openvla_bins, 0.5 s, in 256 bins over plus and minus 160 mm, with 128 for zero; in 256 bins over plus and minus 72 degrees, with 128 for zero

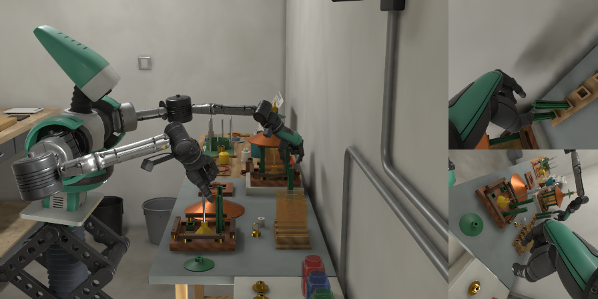R -40 120 1467, 47 85 25, -9 -23 97, 23, tips 15 21 124, 15 73 125, 7 43 74, -10 40 66, -21 39 60. L 244 39 2017, 4 83 55, -100 -1 9, 19, tips 15 -23 124, 15 -70 125, 6 -43 74, -10 -40 66, -22 -39 60. Base. Camera 700, -1 -97 -23

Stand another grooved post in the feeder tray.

128 128 128 128 128 128 62 128 128 128 128 128 128 128 128 128 128 128 128 128 128 128 129 144 132 127 126 127 49 128 128 128 128 128 128 128 128 128 128 128 128 128 128 128 128 128 128
